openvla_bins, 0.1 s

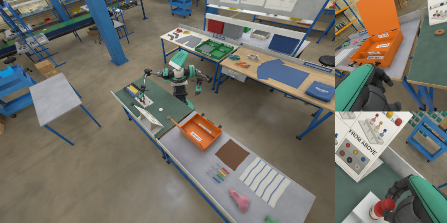R -380 -171 2169, 17 66 73, -60 66 -46, 19, tips 15 29 124, 24 64 125, 6 63 125, -10 43 56, -22 42 51. L 410 -249 2038, -7 68 73, 14 -72 68, 23, tips 15 -21 124, 15 -73 125, 6 -43 74, -10 -40 66, -21 -39 60. Base. Camera 1656, -12 -62 -78

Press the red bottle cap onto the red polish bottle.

128 128 129 128 128 128 11 128 128 128 128 128 128 128 128 128 128 128 128 128 128 128 128 128 128 128 128 128 59 128 128 128 128 128 128 128 128 128 128 128 128 128 128 128 128 128 128
